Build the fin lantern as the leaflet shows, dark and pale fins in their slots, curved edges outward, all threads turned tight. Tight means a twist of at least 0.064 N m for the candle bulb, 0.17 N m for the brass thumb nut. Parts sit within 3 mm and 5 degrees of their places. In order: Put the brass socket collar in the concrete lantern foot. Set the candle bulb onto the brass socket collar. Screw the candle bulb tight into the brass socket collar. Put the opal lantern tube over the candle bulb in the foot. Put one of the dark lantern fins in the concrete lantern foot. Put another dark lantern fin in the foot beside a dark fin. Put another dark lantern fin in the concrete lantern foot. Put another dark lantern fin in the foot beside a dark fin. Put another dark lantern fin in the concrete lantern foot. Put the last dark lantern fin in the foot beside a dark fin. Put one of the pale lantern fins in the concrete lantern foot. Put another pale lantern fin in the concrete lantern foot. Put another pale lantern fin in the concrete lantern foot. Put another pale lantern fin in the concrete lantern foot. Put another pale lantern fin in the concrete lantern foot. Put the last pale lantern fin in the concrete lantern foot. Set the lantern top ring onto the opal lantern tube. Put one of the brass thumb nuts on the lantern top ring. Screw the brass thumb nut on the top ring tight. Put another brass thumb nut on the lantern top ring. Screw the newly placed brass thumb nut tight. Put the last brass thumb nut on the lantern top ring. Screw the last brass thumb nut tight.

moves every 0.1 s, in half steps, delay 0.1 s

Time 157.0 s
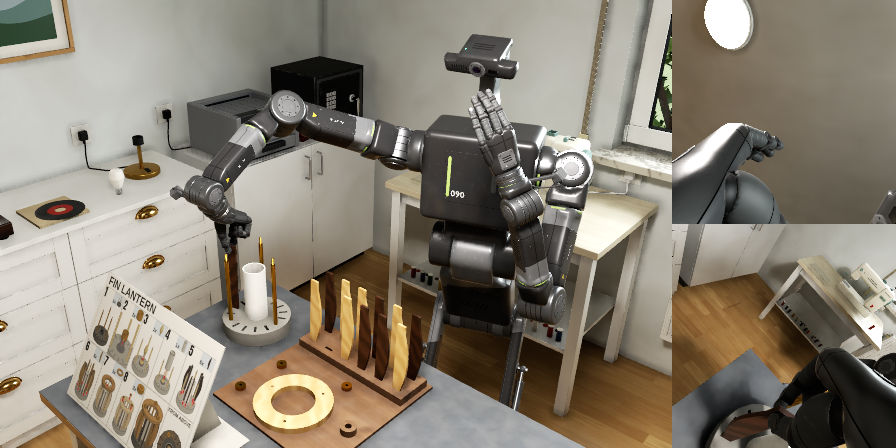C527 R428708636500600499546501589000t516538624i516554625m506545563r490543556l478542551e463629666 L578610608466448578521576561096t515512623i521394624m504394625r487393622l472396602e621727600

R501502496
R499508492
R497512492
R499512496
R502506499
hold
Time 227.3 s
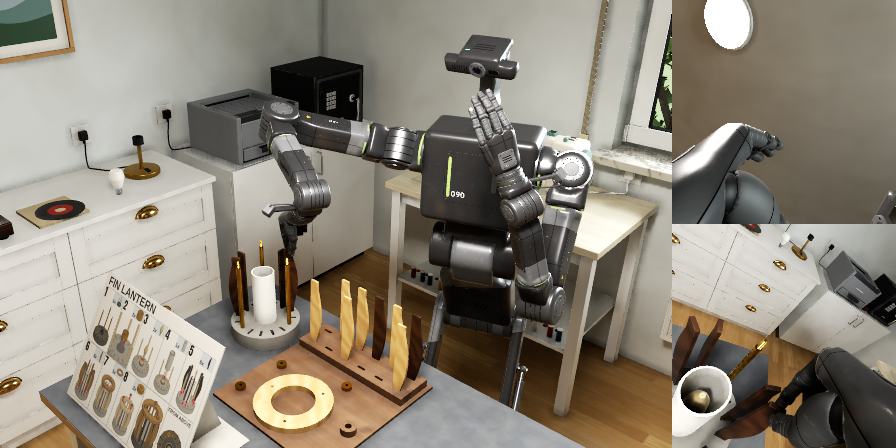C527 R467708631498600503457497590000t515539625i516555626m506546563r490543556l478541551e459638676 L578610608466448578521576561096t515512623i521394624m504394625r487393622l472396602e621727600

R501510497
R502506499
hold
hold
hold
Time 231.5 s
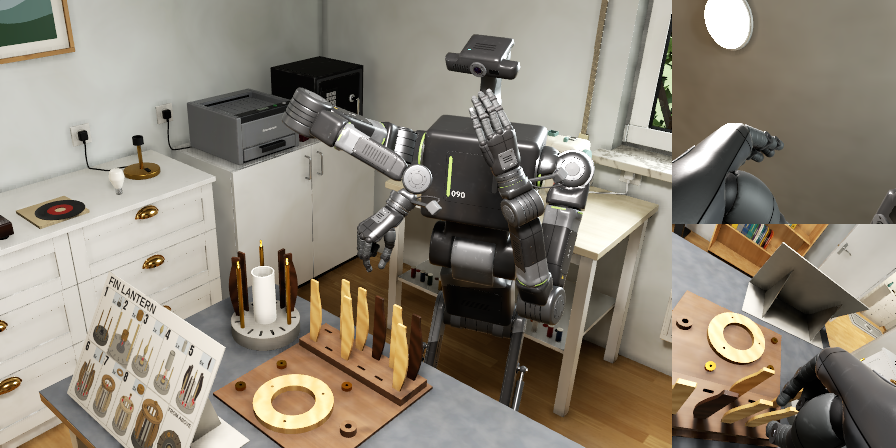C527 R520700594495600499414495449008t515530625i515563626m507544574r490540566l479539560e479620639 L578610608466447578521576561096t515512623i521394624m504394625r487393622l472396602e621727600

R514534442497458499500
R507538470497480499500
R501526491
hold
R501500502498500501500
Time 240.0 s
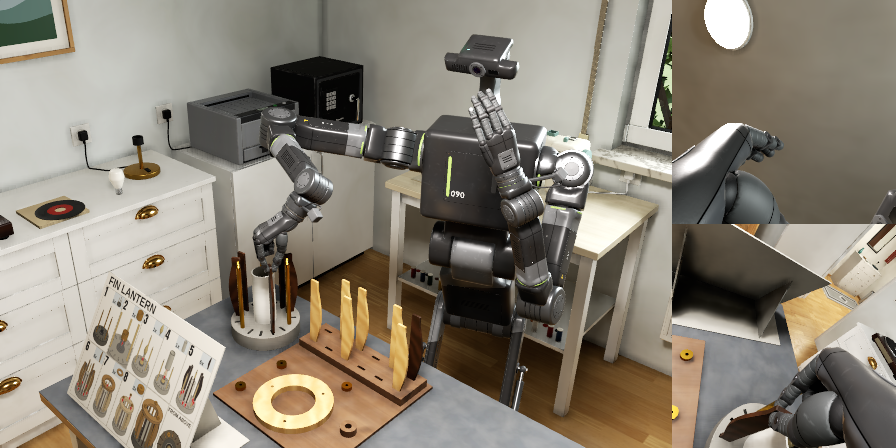C527 R457705605496600499403496475000t515540625i516556626m507545563r490543556l478542551e458645686 L578610608466448578521576561096t515512623i521394624m504394625r487393622l472396602e621727600

R502504499
R502506499
R502506499
hold
hold
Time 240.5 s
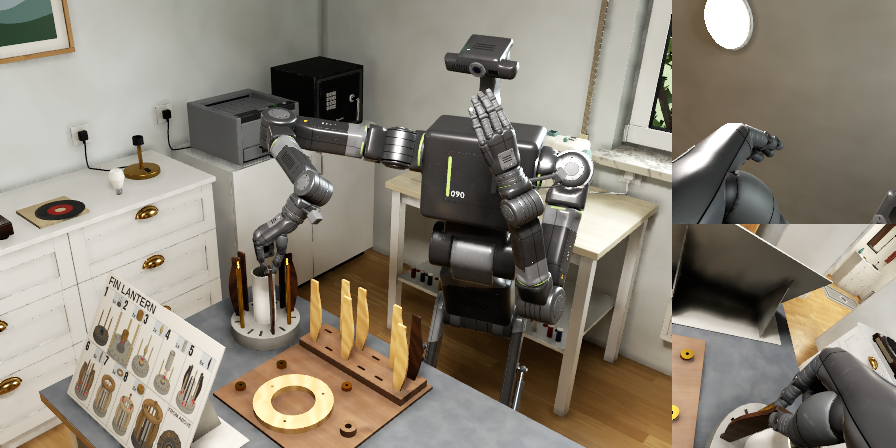C527 R457706605496600499403496475000t515540625i516556626m507545563r490543556l478542551e457645686 L578610608466448578521576561096t515512623i521394624m504394625r487393622l472396602e621727600

hold
R503496501
R503490501
R502490499
R502494499
hold
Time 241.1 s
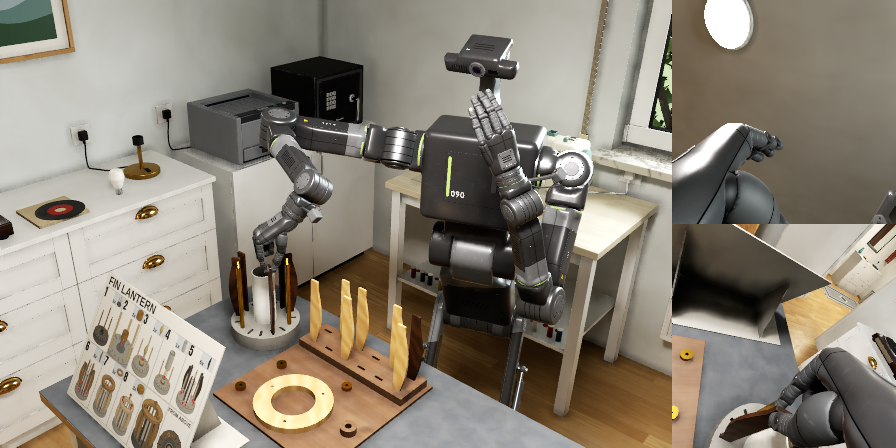C527 R457705605496600499403496475000t515540625i516556626m507545563r490543556l478542551e458645686 L578610608466448578521576561096t515512623i521394624m504394625r487393622l472396602e621727600

hold
R502500499
R500504500
R500506500
R502506499
hold
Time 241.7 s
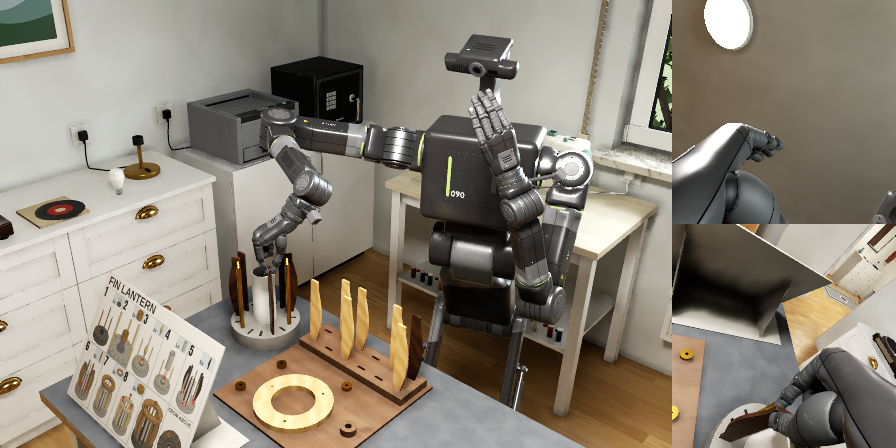C527 R456707605496600499403496475000t515540625i516556626m507545563r490543556l478542551e458645686 L578610608466448578521576561096t515512623i521394624m504394625r487393622l472396602e621727600

hold
hold
R503504501
R501512502
R501514502
R502512499
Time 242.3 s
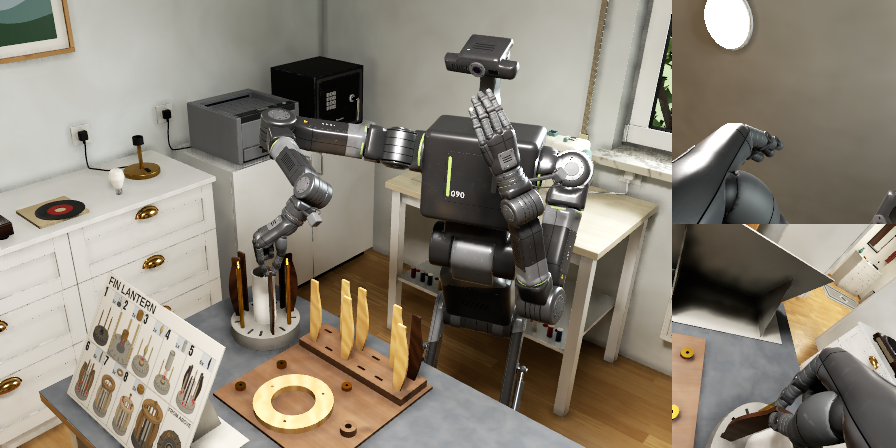C527 R456708605496600499403496474000t515540625i516555626m507545563r490543556l478542551e457646686 L578610608466448578521576561096t515512623i521394624m504394625r487393622l472396602e621727600

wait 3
R503498501t501509497i501491497
Rt500503499i500497499
Rt500499500i500501500
Rt500499500i500501500
Rt501498500i500502500
Rt501498500i500502500
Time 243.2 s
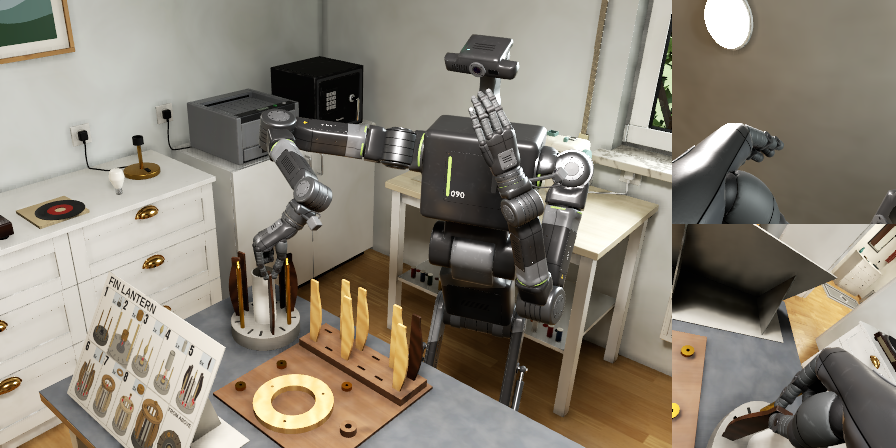C527 R456710605496600499403496475000t515537625i516558626m507545563r490543556l478542551e457646685 L578610608466448578521576561096t515512623i521394624m504394625r487393622l472396602e621727600

Rt500494500i499506500m500500502r500499501l500499501
Ri499504499r500500503
Rt500497499i500502499m500499507r500498506l501498505
Rm500499504r500499504l501499503
Rm499499507r500497504l501499506
Rm499500505r500498504l500499504
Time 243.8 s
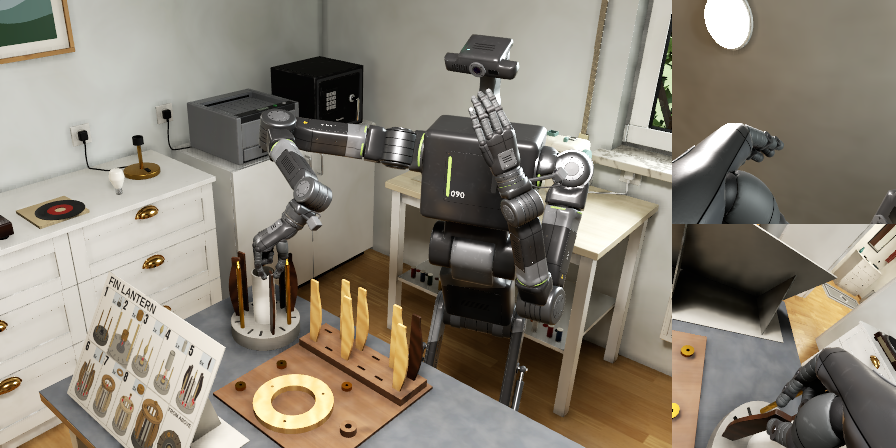C527 R456710605496600499403496475004t515533624i516561625m507544568r490541561l479540555e457646685 L578610608466448578521576561096t515512623i521394624m504394625r487393622l472396602e621727600

R502498499m499500505l500499504
Rm500500502l500500502
Rm500500501r500501501
Rm500500501r500501501
hold
hold
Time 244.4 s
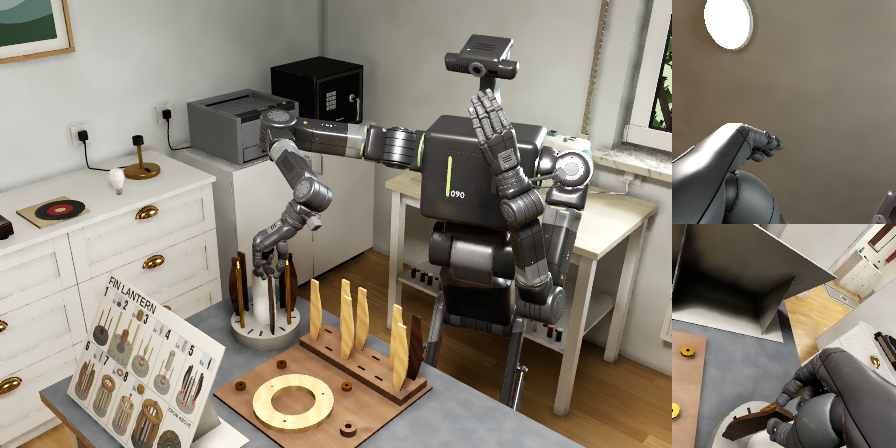C527 R456710605496600499403496475004t515533624i516561625m506543574r490540565l478539559e457646685 L578610608466448578521576561096t515512623i521394624m504394625r487393622l472396602e621727600

R502468499
R506438498
R522424490500498500500
R544430481500492500500t500499500
R571456467500488500500
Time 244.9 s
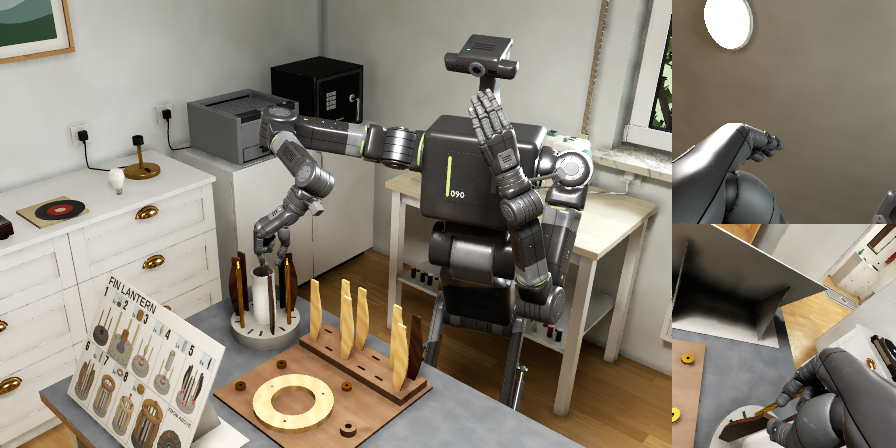C527 R460698603496600498404496472004t515533624i516561625m506543574r490540566l479539559e458643684 L578610608466448578521576561096t515512623i521394624m504394625r487393622l472396602e621727600

R591486456502484499500i500501500
R602502452502482499500i499501500e512466420
R600504453500482500500t500499500e518466418
R600502453500482500500e524468416
R600500453500482500500i500501500
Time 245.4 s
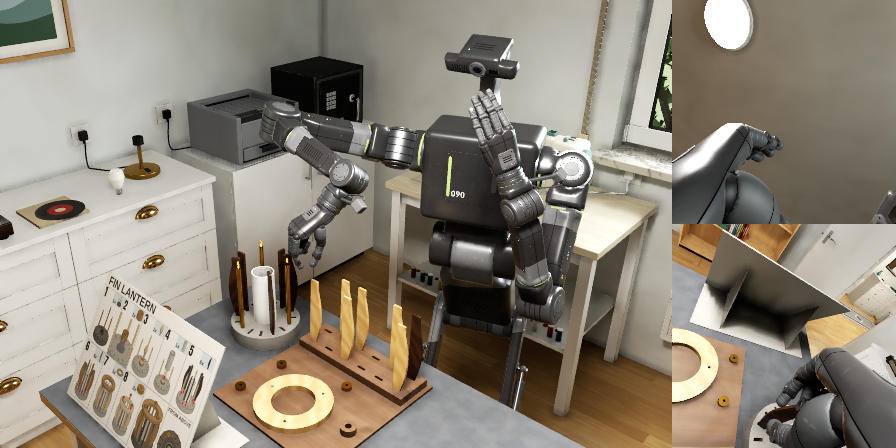C527 R481697593496600499408496460006t515531624i515562625m506543574r490540566l479539559e460636669 L578610608466447578521576561096t515512623i521394624m504394625r487393622l472396602e621727600

R603498454500482500500
R601496455499482498500t500499500
R603498454499482498500
R600500453500482500500i500501500
R603502454500482500500e554484418
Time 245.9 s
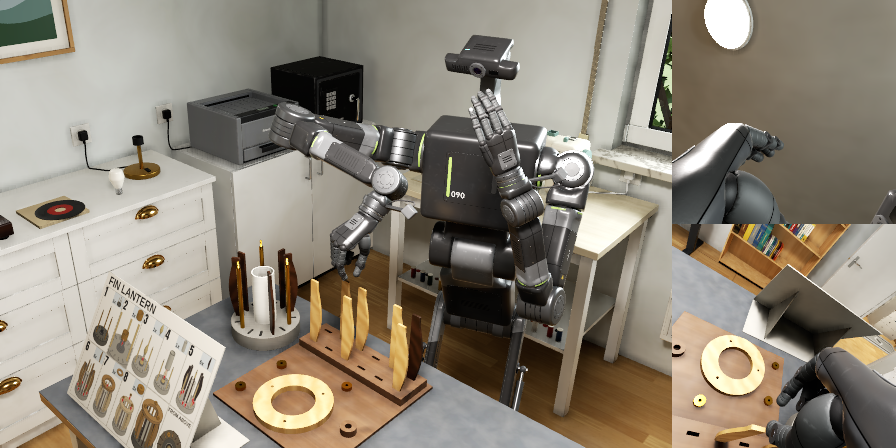C527 R509697580496600498417496445008t515530624i516562625m506544575r490540566l479539559e472630642 L578610608466448578521576561096t515512623i521394624m504394625r487393622l472396602e621727600

R601506455500482500500
R601512455498482501500
R597520456498482501500
R594524459499482498500
R584528462499484498500
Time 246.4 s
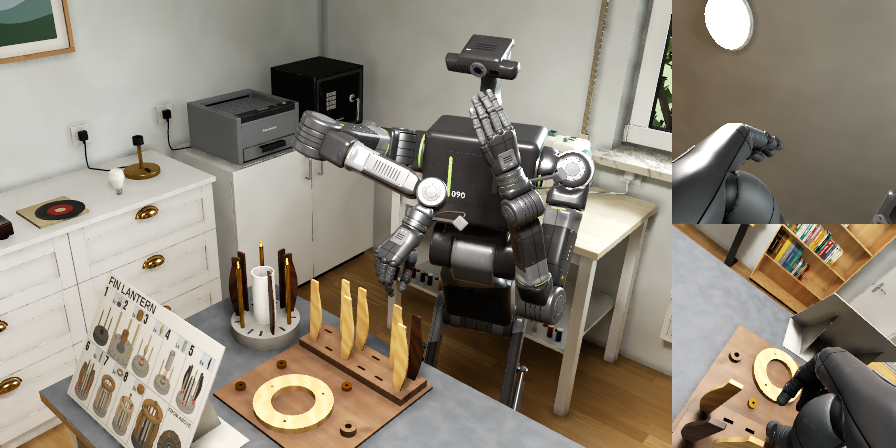C527 R532700569496600497425495434008t515530624i516563625m506544575r490540566l479539559e485630626 L578610608466447578521576561096t515512623i521394624m504394625r487393622l472396602e621727600

R555534477
R528536490498496501500
R508524499
R501510502
R499500503
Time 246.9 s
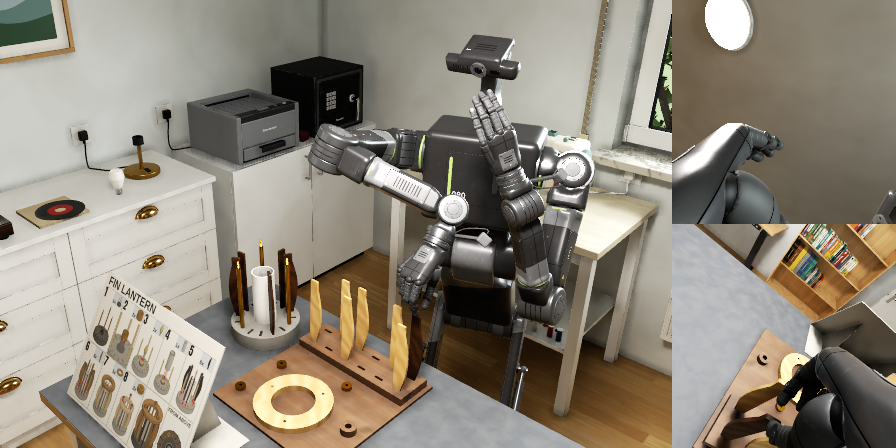C527 R542708565496600497430495429008t515530624i516563625m506544575r490540566l479539559e494635616 L578610607466447578521576561096t515512623i521394624m504394625r487393622l472396602e621727600

hold
hold
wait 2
R499498503
hold
hold
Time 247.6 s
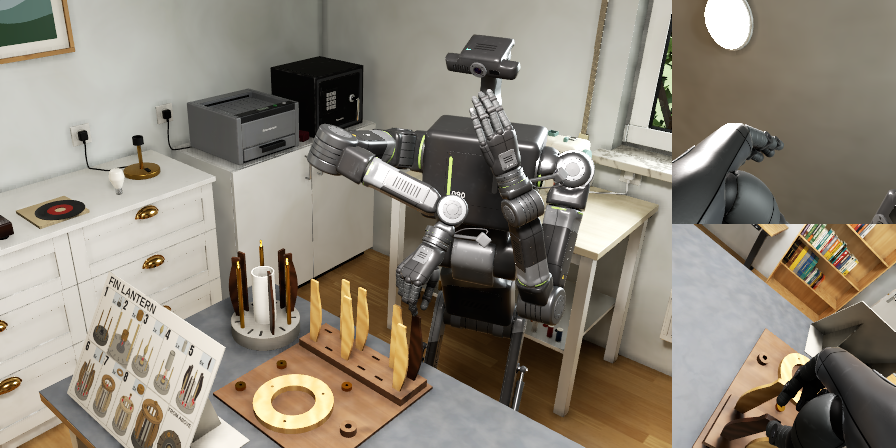C527 R542708565496600497430495429008t515530624i516563625m506544575r490540566l479539559e494635617 L578610607466447578521576561096t515512623i521394624m504394625r487393622l472396602e621727600

hold
R497510499501498497500
R493524498502496495500
R493530498
R496526501
R501514502502500499500
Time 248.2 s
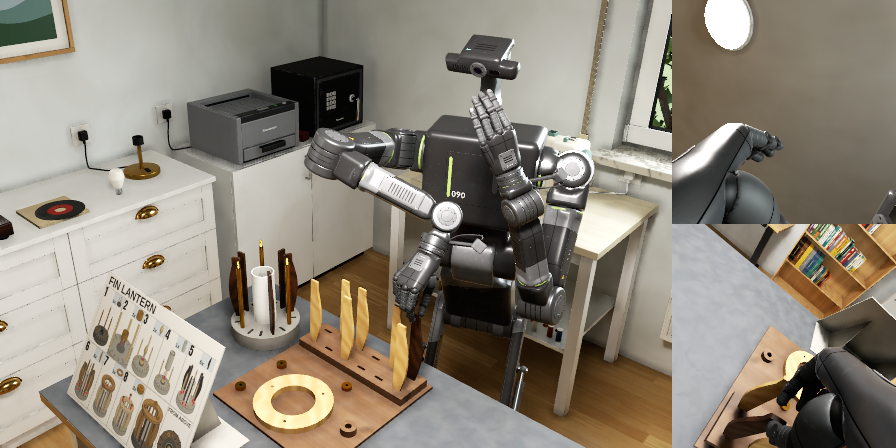C527 R540713564499600498431498428008t515530624i516563625m506544575r490540566l479539559e492638617 L578610607466447578521576561096t515512623i521394624m504394625r487393622l472396602e621727600

hold
R503498501500500500500
Rt500503500i499499500
Rt500505500i500497500
hold
Rt500504500i500496500
